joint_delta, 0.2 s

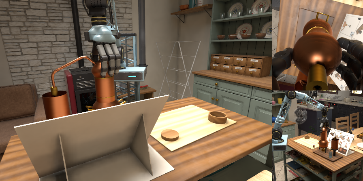R joints -2 18 9 104 -3 60 -35, 657 99 325, -1 1 -100, 68 73 0, 93, tips 0 -60 176, 30 48 178, 0 56 178, -30 48 178. Torso joints 579. Camera 1348 331 436, -95 -13 -28, -12 99 -3

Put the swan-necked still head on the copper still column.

R500500500501500498500485t500521499i500490499m500484499r500489499
